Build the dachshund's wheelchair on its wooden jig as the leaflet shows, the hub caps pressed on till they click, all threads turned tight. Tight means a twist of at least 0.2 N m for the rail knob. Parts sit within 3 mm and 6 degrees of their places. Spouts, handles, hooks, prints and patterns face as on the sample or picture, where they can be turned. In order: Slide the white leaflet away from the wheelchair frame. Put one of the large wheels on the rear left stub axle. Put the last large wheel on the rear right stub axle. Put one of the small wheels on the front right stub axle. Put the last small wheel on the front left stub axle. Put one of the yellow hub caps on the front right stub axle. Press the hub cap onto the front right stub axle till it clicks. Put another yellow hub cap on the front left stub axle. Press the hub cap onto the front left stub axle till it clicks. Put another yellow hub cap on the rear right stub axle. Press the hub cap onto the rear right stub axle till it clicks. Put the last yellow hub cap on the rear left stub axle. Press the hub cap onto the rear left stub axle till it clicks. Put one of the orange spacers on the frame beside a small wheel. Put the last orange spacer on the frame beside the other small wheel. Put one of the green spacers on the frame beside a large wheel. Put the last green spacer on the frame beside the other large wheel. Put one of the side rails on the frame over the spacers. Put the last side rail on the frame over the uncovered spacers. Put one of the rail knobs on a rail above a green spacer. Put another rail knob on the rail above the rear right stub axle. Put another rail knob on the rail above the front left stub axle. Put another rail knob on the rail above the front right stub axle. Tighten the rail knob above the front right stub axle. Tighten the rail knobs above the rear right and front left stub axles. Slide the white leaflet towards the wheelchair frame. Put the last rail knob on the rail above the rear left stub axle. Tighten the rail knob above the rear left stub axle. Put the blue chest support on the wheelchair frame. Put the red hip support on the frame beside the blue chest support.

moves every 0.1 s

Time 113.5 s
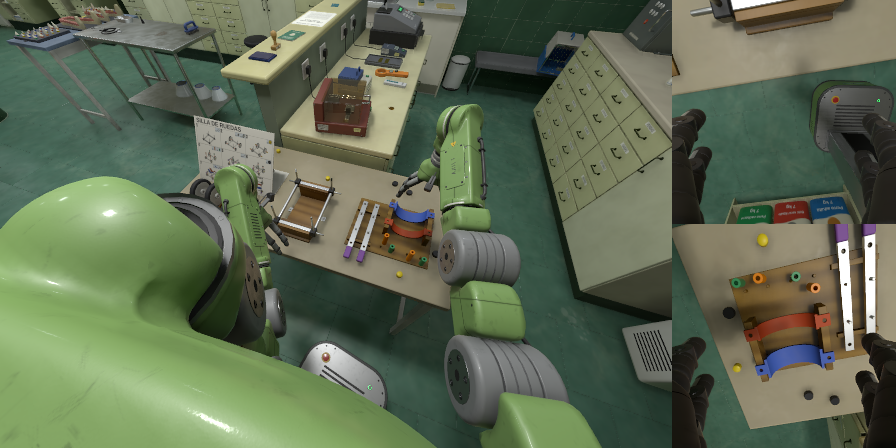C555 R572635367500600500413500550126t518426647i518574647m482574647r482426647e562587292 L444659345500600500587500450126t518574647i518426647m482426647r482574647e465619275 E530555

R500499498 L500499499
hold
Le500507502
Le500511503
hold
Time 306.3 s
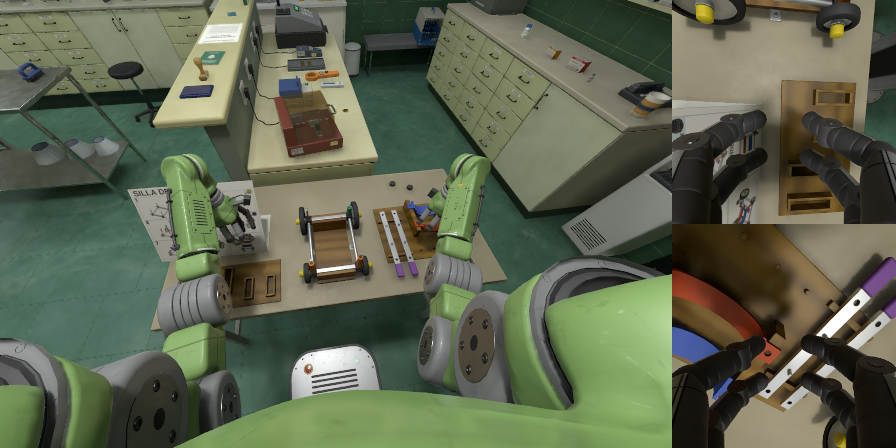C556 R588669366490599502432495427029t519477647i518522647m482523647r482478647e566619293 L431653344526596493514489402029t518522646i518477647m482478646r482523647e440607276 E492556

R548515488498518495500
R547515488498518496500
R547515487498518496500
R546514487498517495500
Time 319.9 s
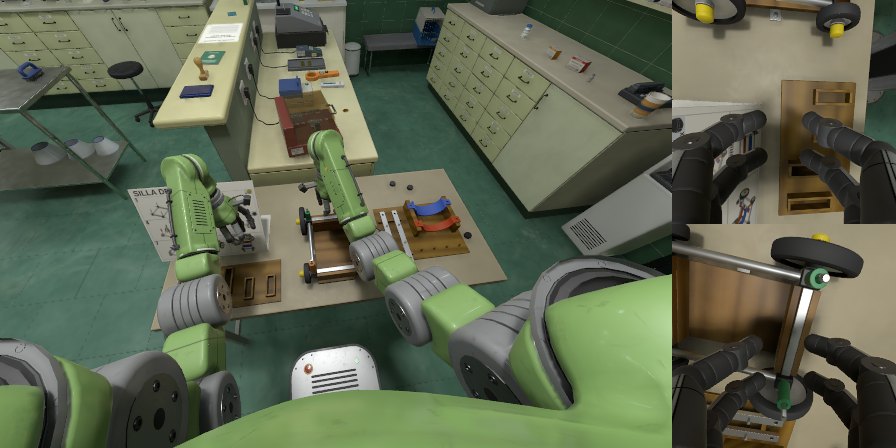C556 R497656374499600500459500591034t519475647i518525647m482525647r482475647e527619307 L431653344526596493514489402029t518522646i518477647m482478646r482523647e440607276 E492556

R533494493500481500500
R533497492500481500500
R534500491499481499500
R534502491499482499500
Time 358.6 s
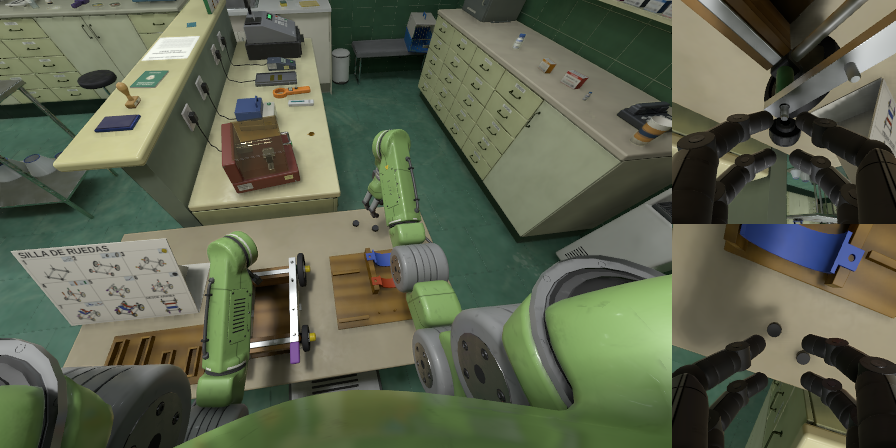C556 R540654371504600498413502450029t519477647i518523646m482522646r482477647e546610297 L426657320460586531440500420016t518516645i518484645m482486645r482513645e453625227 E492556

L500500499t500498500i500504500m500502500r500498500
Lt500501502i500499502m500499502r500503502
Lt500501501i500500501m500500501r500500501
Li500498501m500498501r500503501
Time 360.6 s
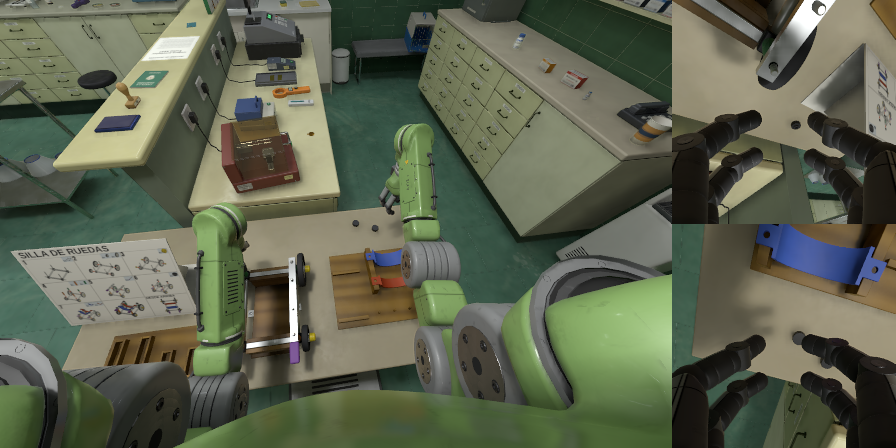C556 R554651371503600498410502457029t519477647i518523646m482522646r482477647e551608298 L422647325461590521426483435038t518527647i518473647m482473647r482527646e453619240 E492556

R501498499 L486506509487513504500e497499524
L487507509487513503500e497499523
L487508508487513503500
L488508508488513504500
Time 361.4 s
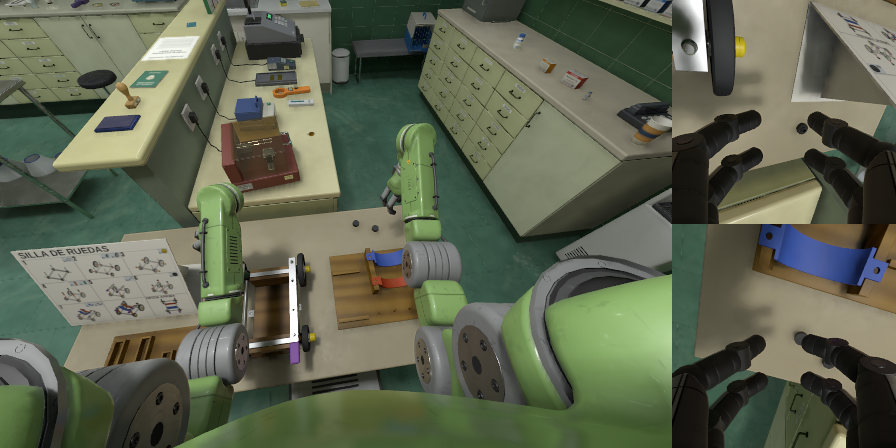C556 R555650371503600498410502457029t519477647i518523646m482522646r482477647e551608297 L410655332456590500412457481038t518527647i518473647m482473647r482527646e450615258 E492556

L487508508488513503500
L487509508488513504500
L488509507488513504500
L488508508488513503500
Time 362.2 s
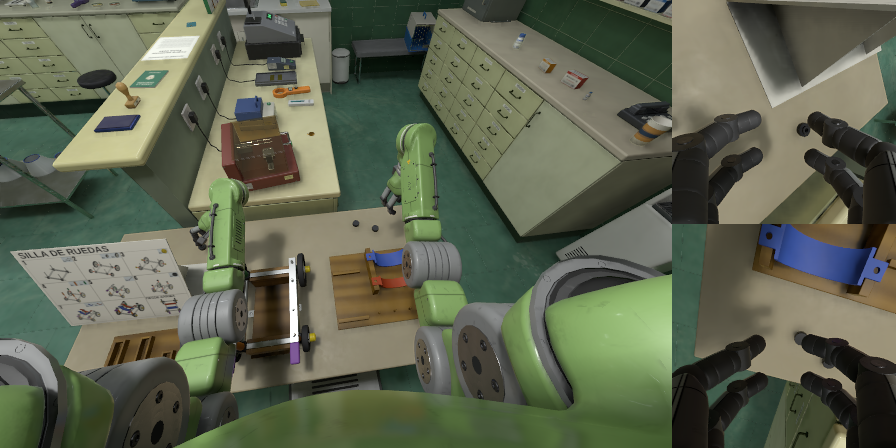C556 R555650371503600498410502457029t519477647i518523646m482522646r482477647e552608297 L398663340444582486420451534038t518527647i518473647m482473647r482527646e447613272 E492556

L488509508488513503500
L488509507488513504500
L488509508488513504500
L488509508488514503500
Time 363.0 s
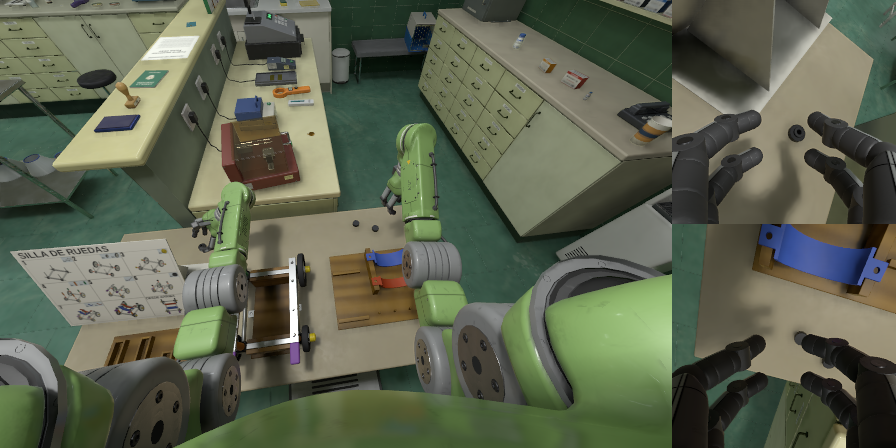C556 R555650371503600498410502457029t519477647i518523646m482522646r482477647e552608297 L387671347430569481447467578038t518527647i518473647m482473647r482527646e444612284 E492556

Re500499502 L488510507488514503500e497506510
L488510507488513504500
L488510507488513504500
L488511506488514503500
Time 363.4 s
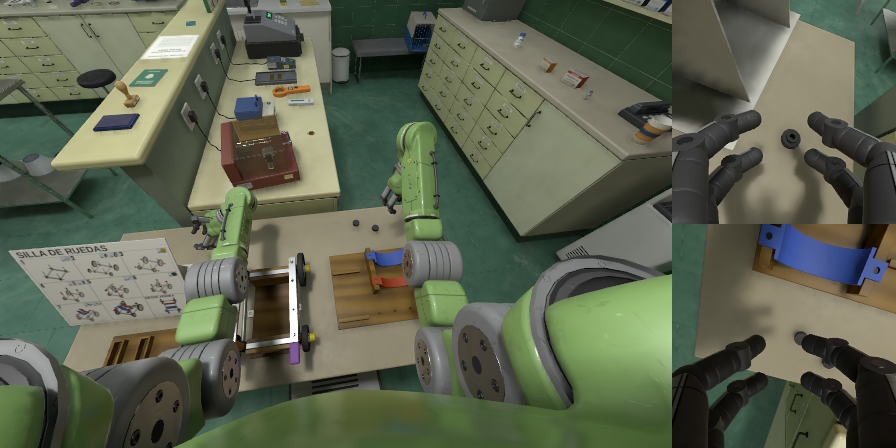C556 R555649371503600498410502457029t519477647i518523646m482522646r482477647e552607297 L381675351423562483465481592038t518527647i518473647m482473647r482527646e443612289 E492556

L488512505488514503500
L488514504489513503500
L488515503490511503500
L488515502494508502500
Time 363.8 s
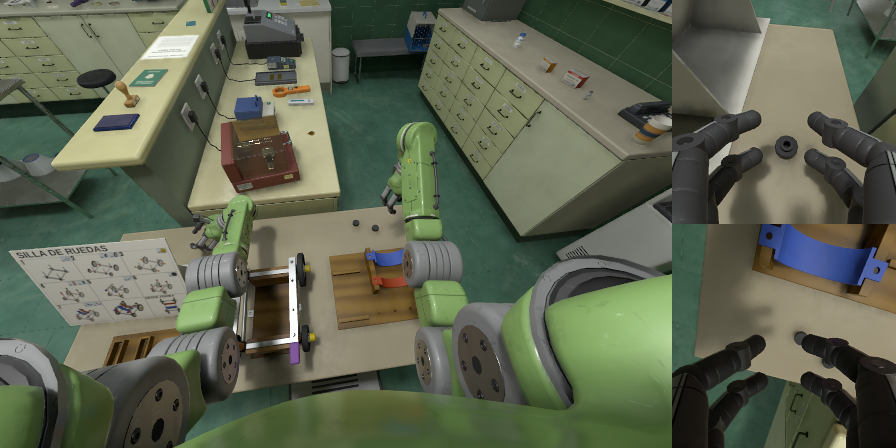C556 R555650371503600498410502457029t519477647i518523646m482522646r482477647e552607297 L376681354418556488484498599038t518527647i518473647m482473647r482527646e442614292 E492556

L490514500497504501500
L495509499
hold
hold
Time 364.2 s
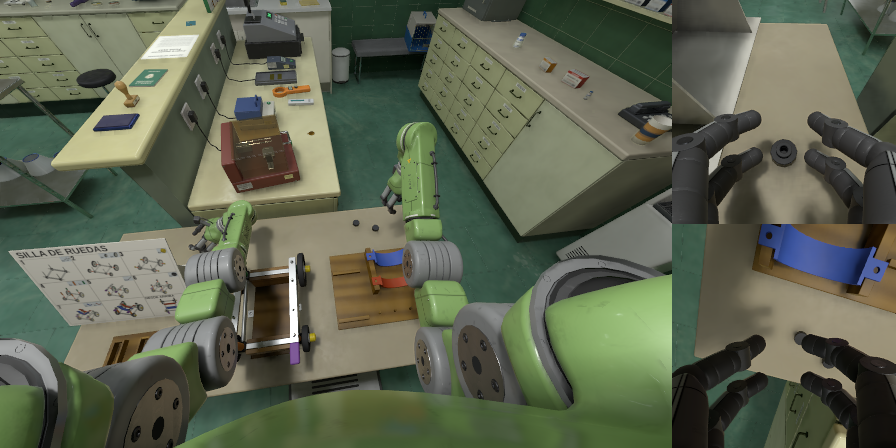C556 R555650370503600498410502457029t519477647i518523646m482522646r482477647e552607297 L373686354417554489488501599038t518527647i518473647m482473647r482527646e440614294 E492556

L501498498
hold
L500500498e499493505
L496506498
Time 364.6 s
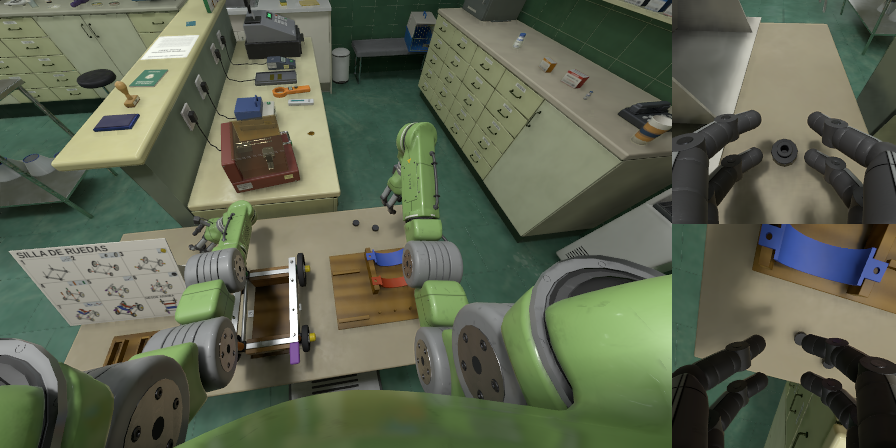C556 R555650371503600498410502457029t519477647i518523646m482522646r482477647e552607297 L373686354417555489488500599038t518527647i518473647m482473647r482527646e440614295 E492556

L493512498501501500500
L493513497
L495508498
L497503499
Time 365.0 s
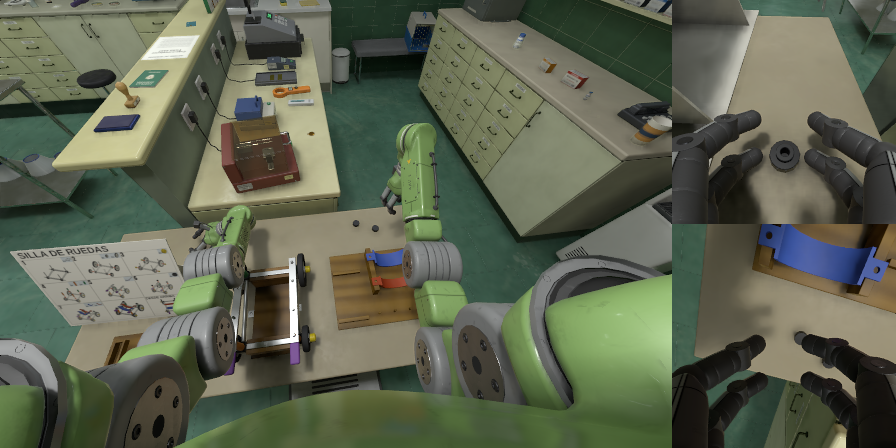C556 R555650371503600498410502457029t519477647i518523646m482522646r482477647e552607297 L370691354417554490488500599038t518527647i518473647m482473647r482527646e438615297 E492556

hold
hold
Lt500497500i500503500m500503500r500498500
Lt500492500i500509500m500508500r500492500
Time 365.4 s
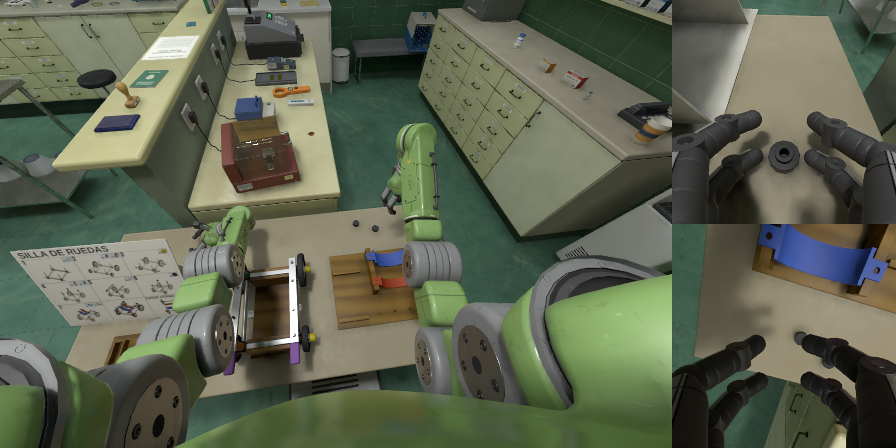C556 R555650371503600498410502457029t519477647i518523646m482522646r482477647e552607297 L370692354417555490488500599035t518525647i518474647m482475647r482526646e438615297 E492556

Lt500496500i500503500m500502500r500497500
Lt500495498i500507498m500507498r500493498
Lt500498500i500502500m500502500r500498500
Lt500496500i500504500m500504500r500496500
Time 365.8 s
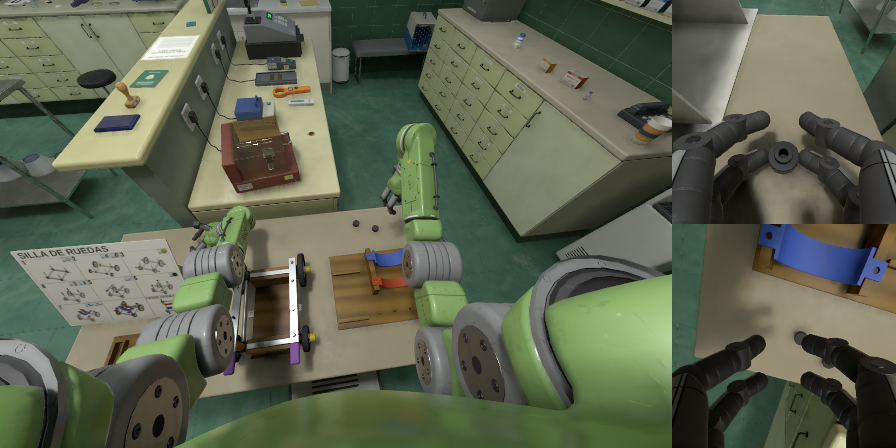C556 R555650370503600498410502457029t519477647i518523646m482522646r482477647e552607297 L370692354417555490488500599023t518519646i518480646m482479646r482521646e438615297 E492556

Li500503501m500498501r500502501
Lt500501500i500501500m500501500r500499500
Lt500498499i500504498m500506498r500495498
Lt500493498i500510496m500513496r500488496
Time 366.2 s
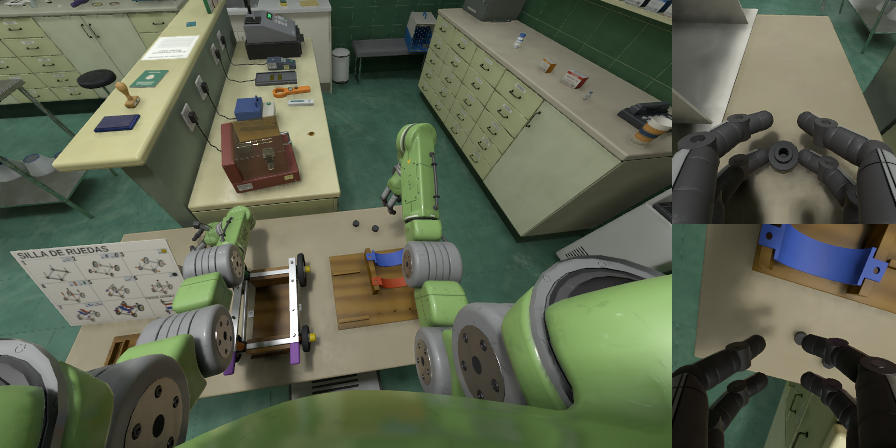C556 R555650371503600498410502457029t519477647i518523646m482522646r482477647e552607297 L370692354417555490488500599017t518517646i518484645m482480646r482520646e438615297 E492556

Lt500491497i500512495m500515495r500486495
Li500509497
Lm500513496r500487496
Li500501500
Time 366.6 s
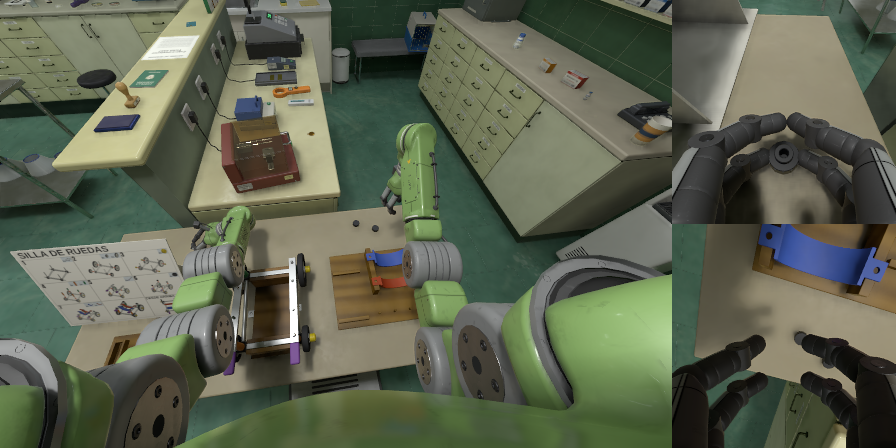C556 R555650371503600498410502457029t519477647i518523646m482522646r482477647e552607297 L370692354417555490488500599000t518510643i518494642m482481646r482519646e438615297 E492556

hold
hold
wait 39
L500499498
hold
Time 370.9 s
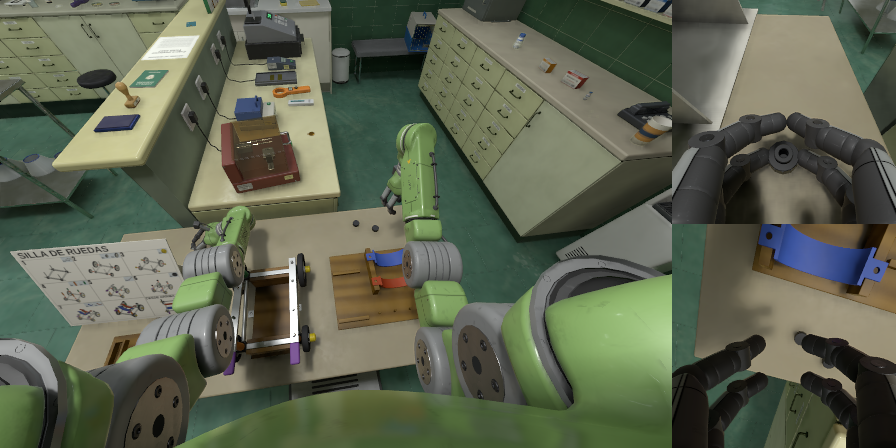C556 R555650371503600498410502457029t519477647i518523646m482522646r482477647e552607297 L370692354417555490488500599000t518510643i518494642m482481646r482519646e438615297 E492556

L500498497
hold
hold
hold
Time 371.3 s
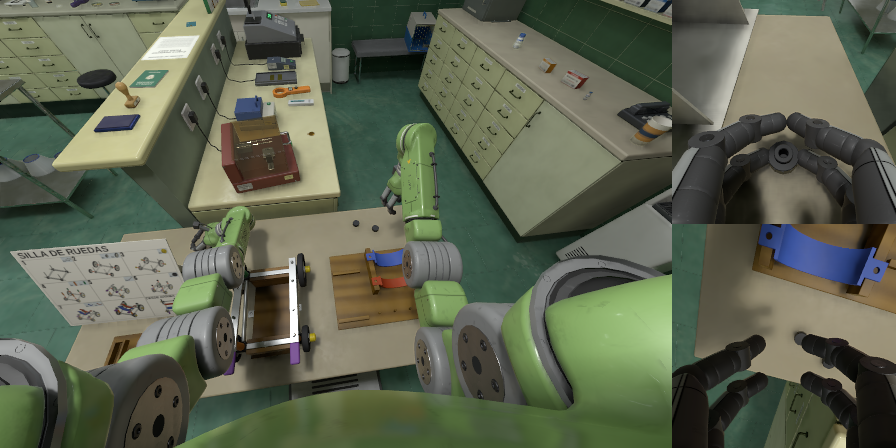C556 R555650371503600498410502457029t519477647i518523646m482522646r482477647e552607297 L370692353417555490488500599000t518510643i518494642m482481646r482519646e438615296 E492556

L503493500e502503498
L508487501e506508492
L521485503498502498500e512511487
L535485505496505496500
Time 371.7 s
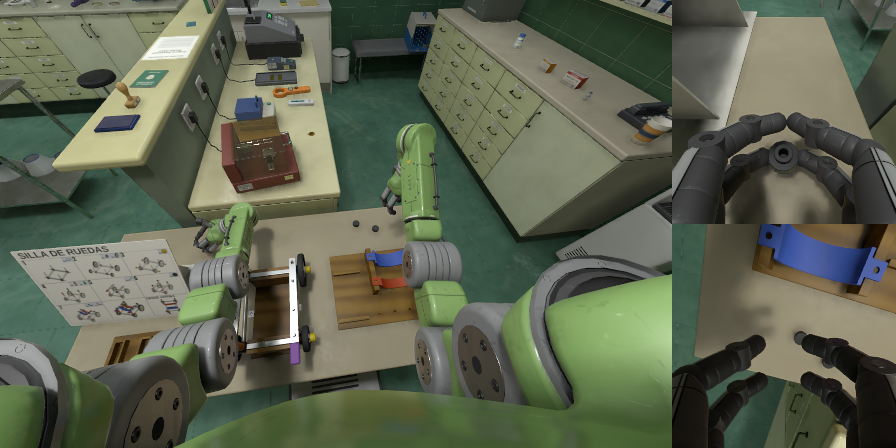C556 R555650370503600498410502457029t519477647i518523646m482522646r482477647e552608297 L376687355418556491491502600000t518510643i518494642m482481646r482519646e441619292 E492556

L541487506494508493500
L541489505492511490500
L540491504491512489500
L539493503491512489500
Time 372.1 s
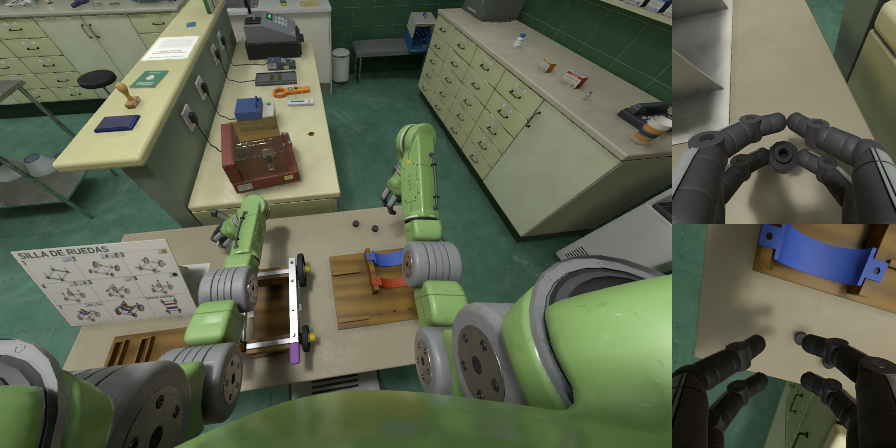C556 R555651371503600498410502457029t519477647i518523646m482522646r482477647e551608297 L394683358426567497508514599000t518510643i518494642m482481646r482519646e447619286 E492556

L540493503491512489500
L540494502491511489500
L540495501491511489500
L540496500491512489500
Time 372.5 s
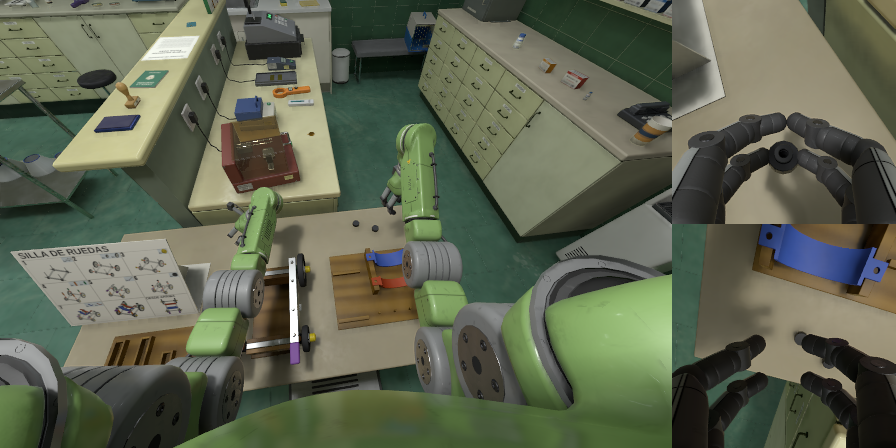C556 R555651371503600498410502457029t519477647i518523646m482522646r482477647e552608297 L412681359437578500529523593000t518510643i518494642m482481646r482519646e452616284 E492556

L539497500491512488500
L539498499491511488500
L539498498491511489500
L539498498491512489500
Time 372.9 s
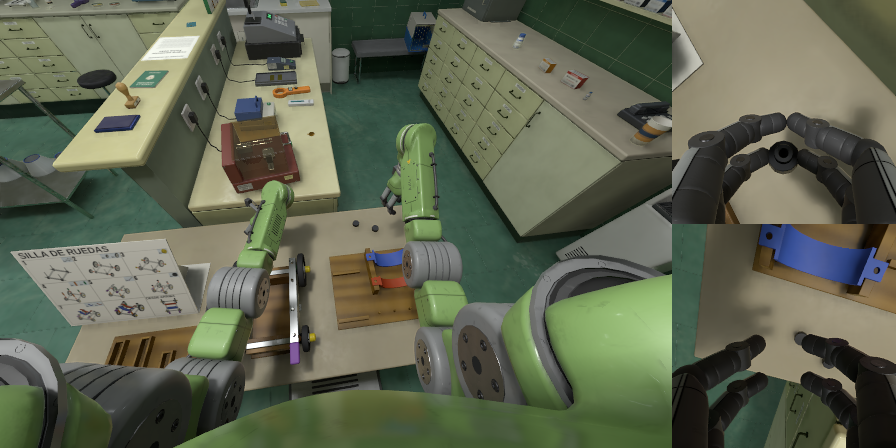C556 R555651371503600498410502457029t519477647i518523646m482522646r482477647e551608297 L430681359451587498549529582000t518510643i518494642m482481646r482519646e456612284 E492556

L539499498491512488500
L539500497491511488500
L539501496491511489500e508495508
L539501495491511489500e508496509
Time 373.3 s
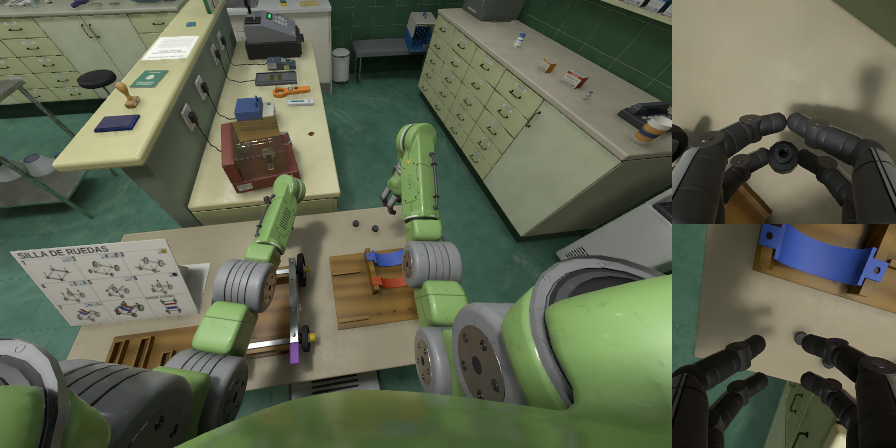C556 R555650371503600498410502457029t519477647i518523646m482522646r482477647e551607297 L448681358466594493568529568000t518510643i518494642m482481646r482519646e459609286 E492556

L538501495491511488500e508496510
L538501495491512488500
L538503494491512488500
L538503493491511488500
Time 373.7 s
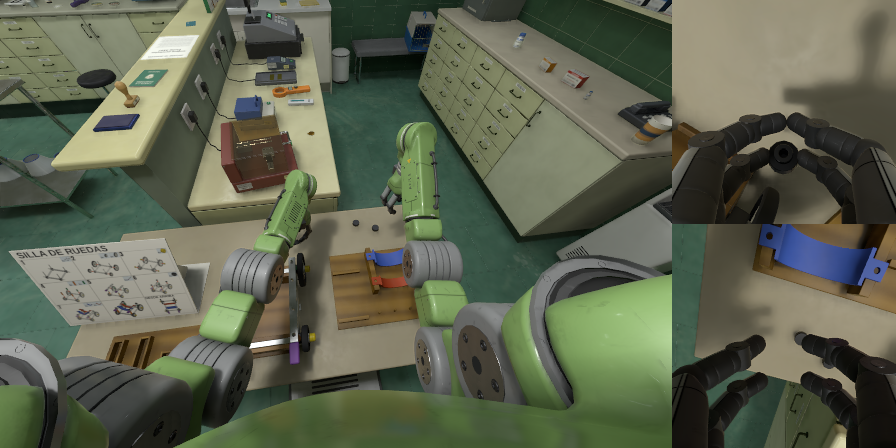C556 R555650371503600498410502457029t519477647i518523646m482522646r482477647e551607297 L466682356481597485583524550000t518510643i518494642m482481646r482519646e463606290 E492556

L537504492491511489500
L537504492492511489500
L537504492492511488500
L537505490491511488500
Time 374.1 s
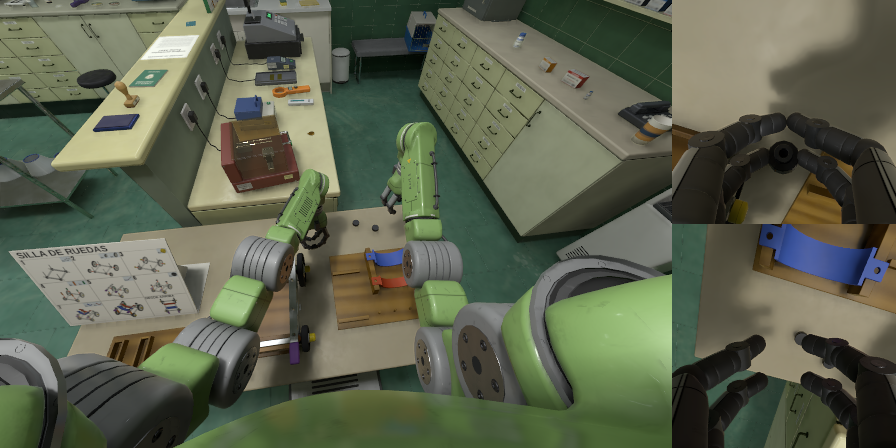C556 R555650371503600498410502457029t519477647i518523646m482522646r482477647e551607297 L483684353493596474593515532000t518510643i518494642m482481646r482519646e468604296 E492556

L536506490491512488500
L537507489492511488500
L537508487494509490500
L536509485495507493500
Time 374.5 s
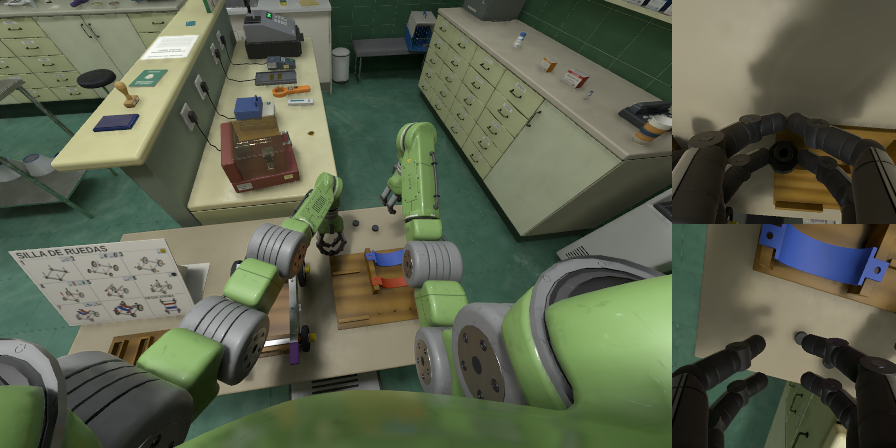C556 R555650370503600498410502457029t519477647i518523646m482522646r482477647e551607297 L500688347503593463599503516000t518510643i518494642m482481646r482519646e474602301 E492556

L526509488497504495500
L514507493
L504504496
hold
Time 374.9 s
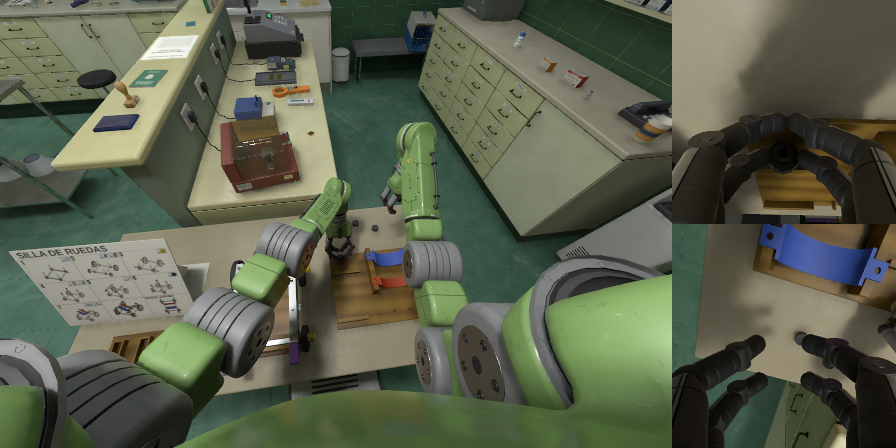C556 R555650370503600498410502457029t519477647i518523646m482522646r482477647e551607297 L506691345505592461599501513000t518510643i518494642m482481646r482519646e478603303 E492556

L498500498
hold
hold
hold
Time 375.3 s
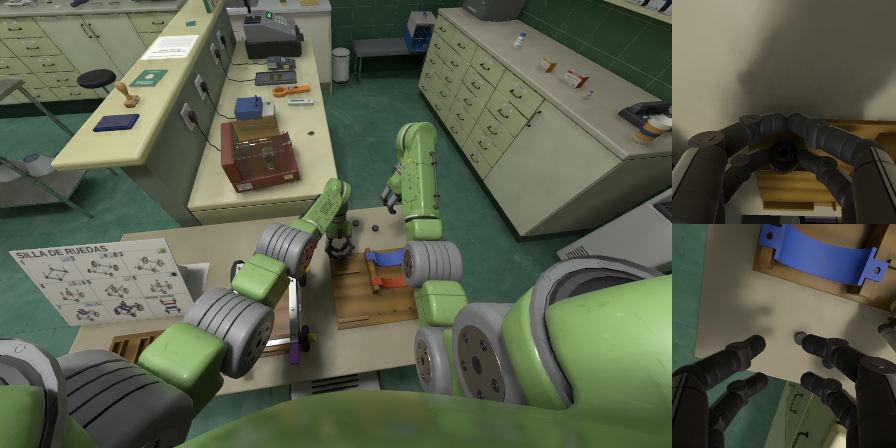C556 R555650370503600498410502457029t519477647i518523646m482522646r482477647e551607297 L506691345505592461599500514000t518510643i518494642m482481646r482519646e478603302 E492556

L498498499
hold
hold
hold
L499501498
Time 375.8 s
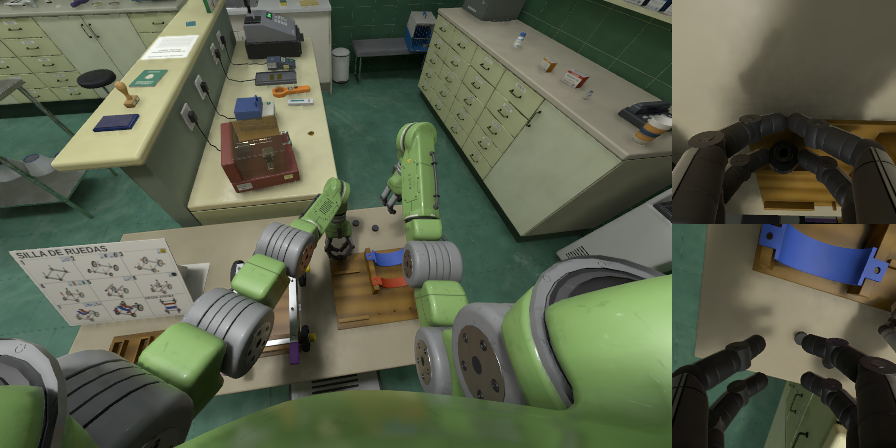C556 R555650370503600498410502457029t519477647i518523646m482522646r482477647e551607297 L506691345505592461599500514000t518510643i518494642m482481646r482519646e478603303 E492556

L499503498e500503501
Re500500502 L499503498e500506501
L499503498
hold
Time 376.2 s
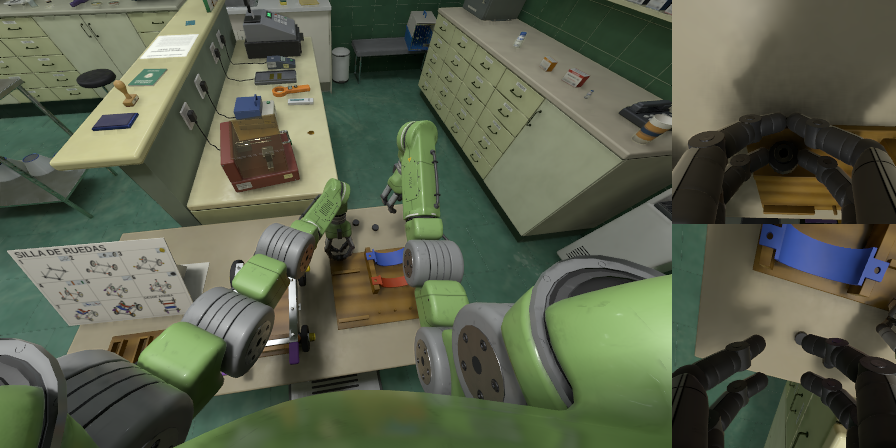C556 R555649371503600498410502457029t519477647i518523646m482522646r482477647e551606297 L506692345505592461599500514000t518510643i518494642m482481646r482519646e478604303 E492556

hold
Lt500504501i500495502m500508497r500492498
Lt500512503i500486504m500499499r500501500
Lt500516503i500480504m500493500r500507500
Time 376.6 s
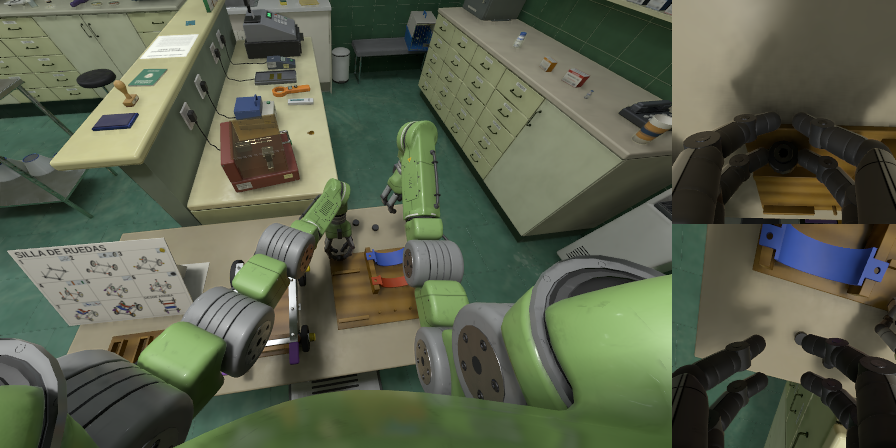C556 R555649371503600498410502457029t519477647i518523646m482522646r482477647e551606297 L506692345505592461599500514015t518517645i518486645m482480646r482520646e478604303 E492556

Lt500513502m500492500r500508500
Lm500493501r500507501
Lr500503501
Li500497500m500499500
Li500497501
hold
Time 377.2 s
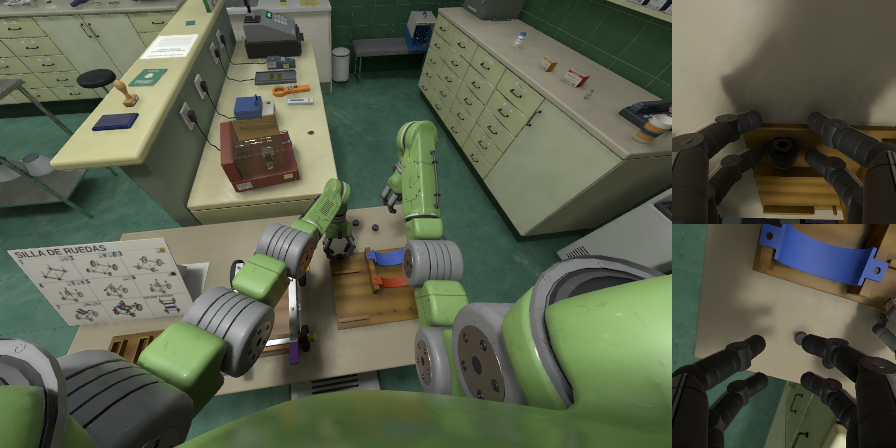C556 R555649371503600498410502457029t519477647i518523646m482522646r482477647e551606297 L506692346505592461599500514038t518527646i518474646m482473646r482527647e478604303 E492556

Lt500501501
hold
Li500498501
R499500498500499499500t499497500i500503501m500503501r500497500 L498498498
R496501497501496497500t499496500i500504501m500505501r500496500 L498490498
R493502495502492495500i500504500m500504500 L497480499i500499500
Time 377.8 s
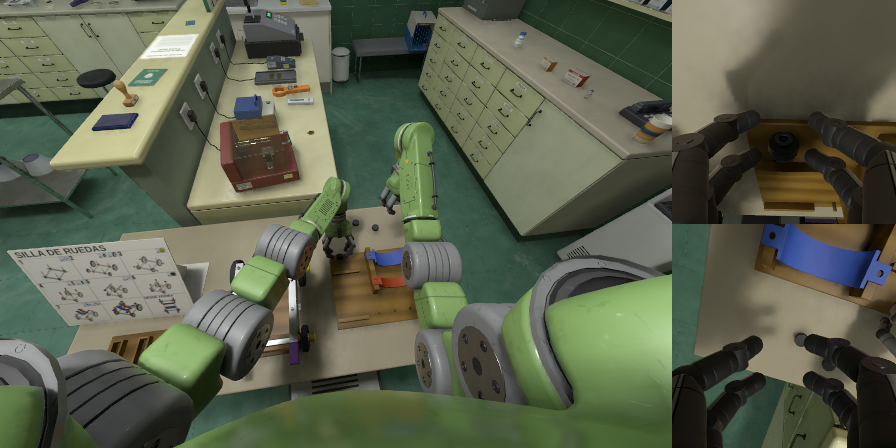C556 R554650370506600499412505453035t518474647i518525647m482525647r482474647e550607296 L506689345505592461599500514040t518527647i518472647m482473646r482527647e477603302 E492556

R490502492502488493500t500498500 L491474503501500500500t500500499i500501499
R487504490503486491500 L482473508503499500500
R486506490503484490500 L472469512507498500500
R487506490503484490500 L465466514512496500500
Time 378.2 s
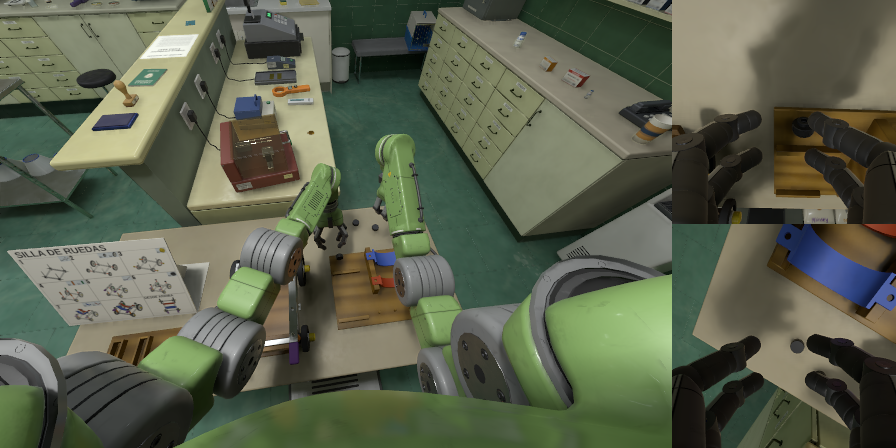C556 R549652367519598506426518436038t518473647i518527646m482527646r482473647e546610290 L497676350506595470599499516038t518527646i518473646m482473646r482527647e472601298 E492556

R487506490503484491500 L464467513516495500500
R487506490503484491500 L465469510517494501500
R487506490503484490500 L465470508517494500500
R488506490503484490500 L463470508518494500500
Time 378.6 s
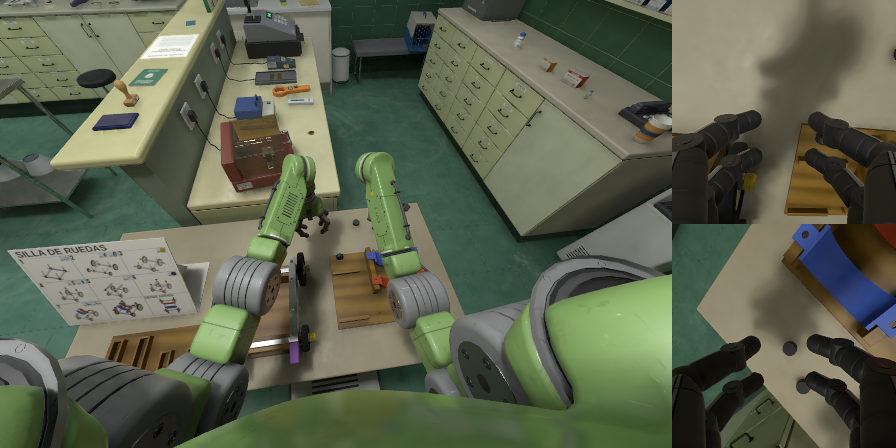C556 R544655363530594516447531421038t518473647i518527646m482527646r482473647e544615281 L481663356508600496597493524038t518527646i518473646m482473646r482527647e463603284 E492556

R488507490504484490500 L460469508518494499500
R488507490504484491500 L458468507517493499500
R488507490503484491500 L456469506516493499500
R488506491503484490500 L455469504515493498500
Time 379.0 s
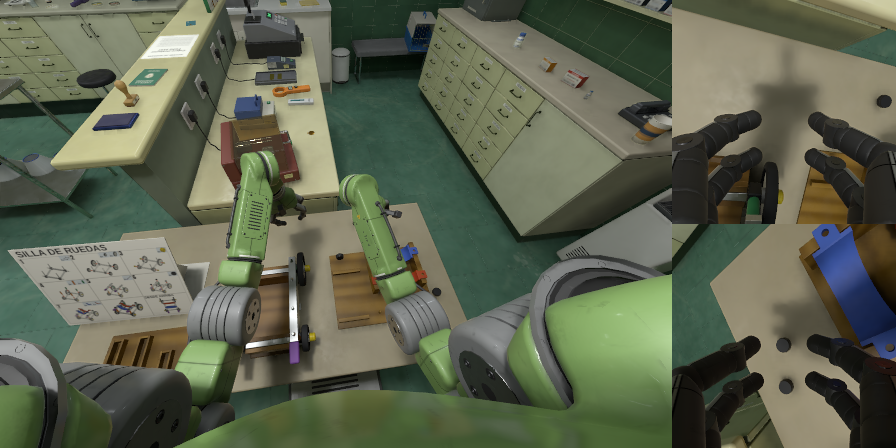C556 R539658360538588530473541413038t518473647i518527646m482527646r482473647e543619272 L462649360509597523594484531038t518527646i518473646m482473646r482527647e455606272 E492556

R488507491503484490500 L455470502514494497500
R488507490503484490500 L454470501513494497500
R489507489503485490500 L453471499511493497500
R489506490503485490500 L452472497509493497500
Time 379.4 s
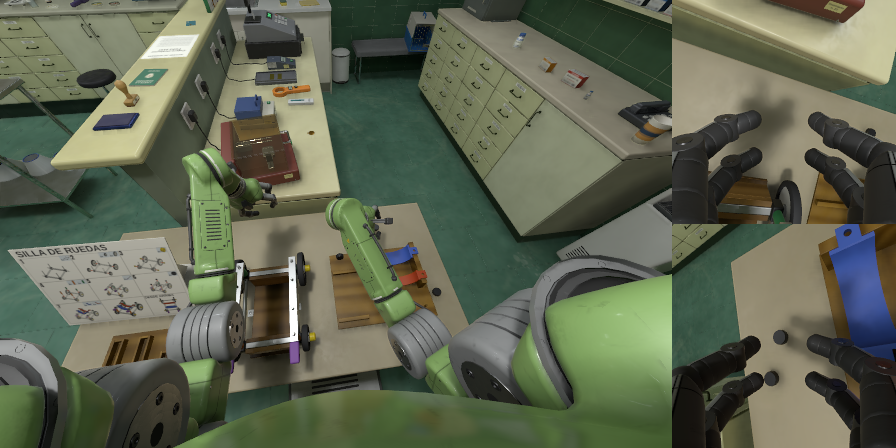C556 R534661356542580543501547412038t518473647i518527646m482527646r482473647e545623264 L442636361511590541589473536038t518527646i518473646m482473646r482527647e449607265 E492556

R489506490503484490500 L452474496508494497500
R489507490503484491500 L452475494507494497500
R489507490503484491500 L451476492506494496500
R490507490503484490500 L451478489504494496500
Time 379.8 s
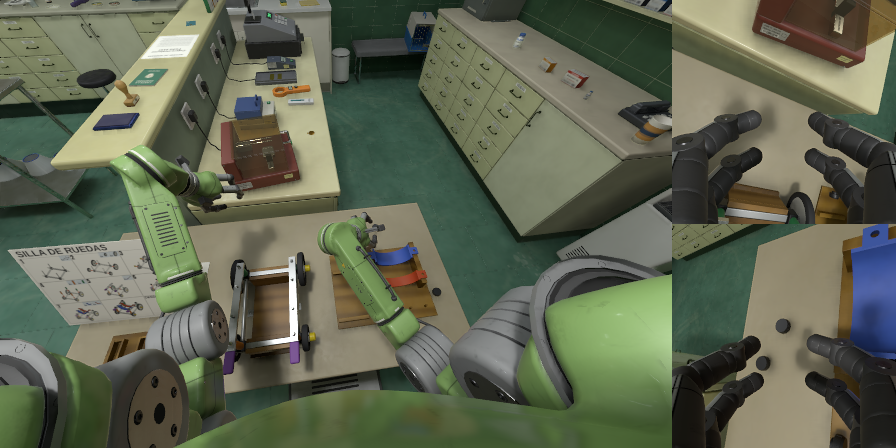C556 R529663353541571557530549418038t518473647i518527646m482527646r482473647e548626256 L420625359512585551584463541038t518527646i518473646m482473646r482527647e442606263 E492556

R490506490503484490500 L451480486502494496500
R490506490503484490500 L450481484501493496500
R490506489503484490500 L451484482500493496500
R490506489504484490500 L451487479499494496500
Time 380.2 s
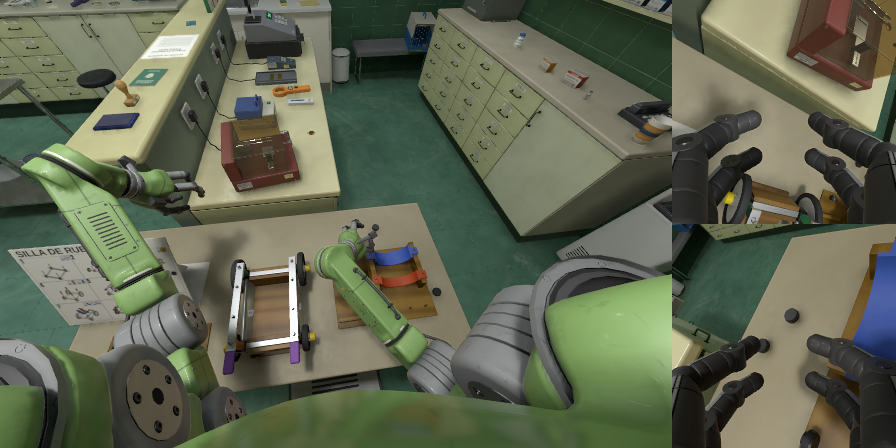C556 R524666349536562570556545431038t518473647i518527646m482527646r482473647e553627249 L398618351513583554577457548038t518527646i518473646m482473646r482527647e434602264 E492556

R490506490503485490500 L452491475497494496500
R490506490503485491500e513497490 L453494472495493496500
R491506490503484490500 L456498469494493496500
R491506489503484490500 L459503466493493497500
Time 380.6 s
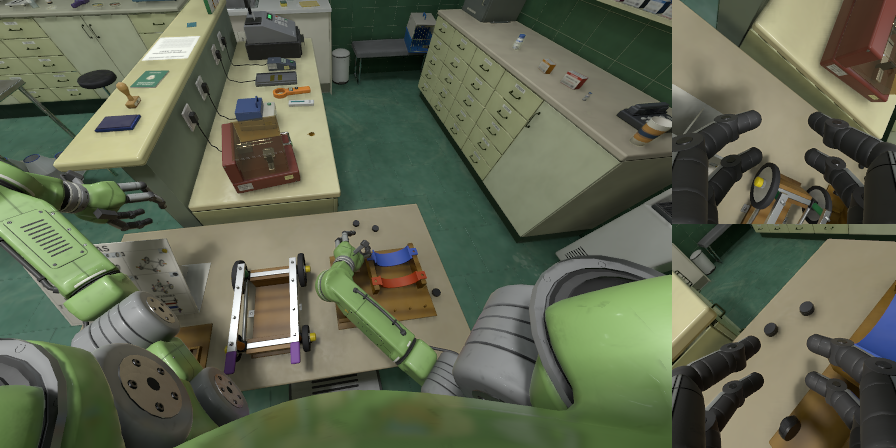C556 R520670345527554580577538449038t518473647i518527646m482527646r482473647e559628245 L378618339514586549568456559038t518527646i518473646m482473646r482527647e424597263 E492556

R491506489503484490500 L463510462491493497500
R491505490503484490500 L467514460490493497500
R491506491503484490500 L472520459488493497500
R491506491503484491500 L478525459487493497500
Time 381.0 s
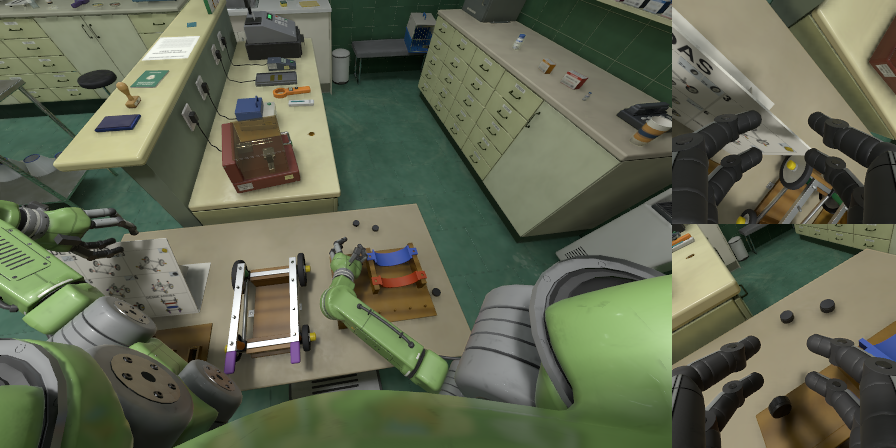C556 R515672341514547587592526471038t518473647i518527646m482527646r482473647e565628241 L364626321514592536559463572038t518527646i518473646m482473646r482527647e417593260 E492556

R491507490502484491500 L484530460485492498500
R491507491502484490500e512504493 L490534461484492498500
R492507492503484490500 L497536463483493499500
R493509493503484490500 L502537466482493499500
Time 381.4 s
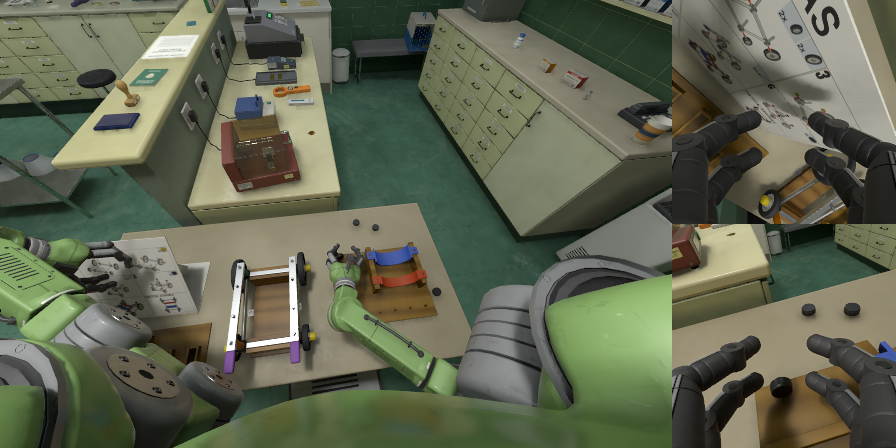C556 R510674338500542591599512495038t518473647i518527646m482527646r482473647e571628239 L360640304514598515549480585038t518527646i518473646m482473646r482527647e417593258 E492556

R493511497503485491500 L505534472483493500500
R495515501502487491500 L508531477484494500500
R497515505501491494500 L508523484488496500500
R499514506500494497500 L506515490492498500500
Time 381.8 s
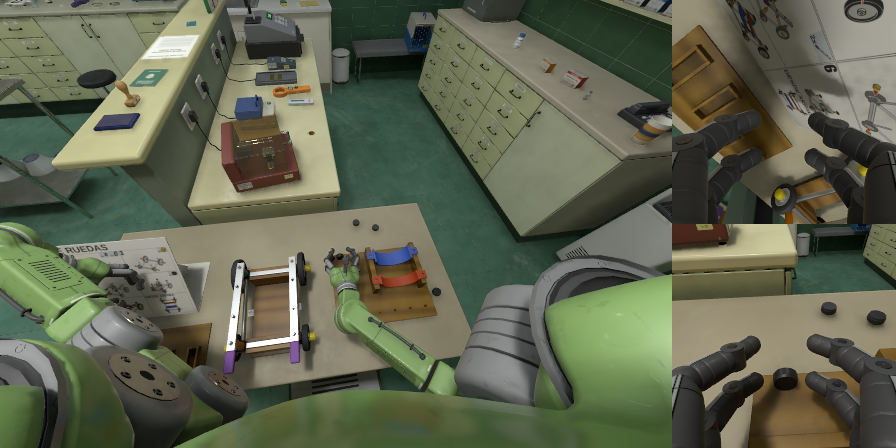C556 R507681339489541591599501512038t518473647i518527646m482527646r482473647e571629237 L362652294515599496542498591038t518527646i518473646m482473646r482527647e419596258 E492556

R499508504 L503507495496499501500
hold
L502499499500500500500
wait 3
L502499500
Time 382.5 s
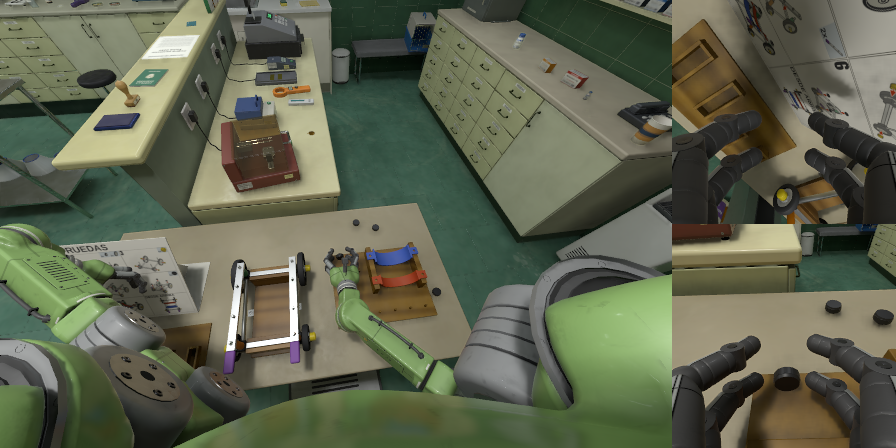C556 R507682340488541590599500513038t518473647i518527646m482527646r482473647e570629237 L363654294514599494541500591038t518527646i518473646m482473646r482527647e420597258 E492556

L502499501
hold
hold
hold
